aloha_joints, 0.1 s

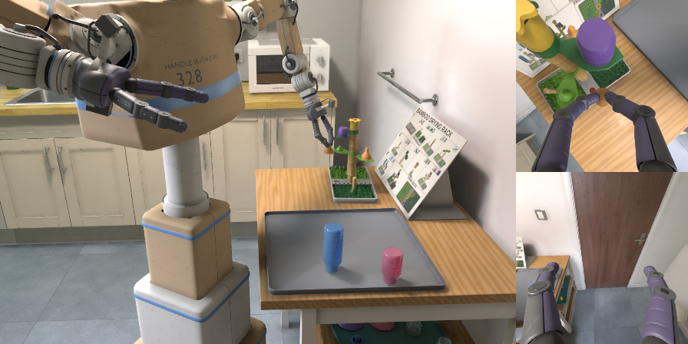R joints 34 133 -63 134 23 14 -172, 367 -416 559, 87 40 -29, 42 -91 1, 126, tips 0 -74 146, 0 74 147. L joints 14 104 -92 104 16 4 172, 192 583 178, 46 -7 -89, -14 -99 0, 6, tips 0 12 146, 0 -11 147. Torso joints 689. Base. Camera 743 -890 713, -46 80 -38, 87 49 -2
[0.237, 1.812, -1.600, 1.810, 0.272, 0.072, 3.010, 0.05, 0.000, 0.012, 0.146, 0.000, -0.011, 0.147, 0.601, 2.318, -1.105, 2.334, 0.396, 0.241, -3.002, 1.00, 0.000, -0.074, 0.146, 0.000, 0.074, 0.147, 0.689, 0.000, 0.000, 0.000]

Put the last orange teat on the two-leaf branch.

[0.530, 1.832, -1.779, 1.750, 0.158, 0.123, 3.014, 0.00, 0.000, 0.005, 0.144, 0.000, -0.001, 0.143, 0.600, 2.317, -1.105, 2.335, 0.396, 0.240, -3.003, 1.00, 0.000, -0.074, 0.146, 0.000, 0.074, 0.147, 0.689, 0.000, 0.000, 0.000]
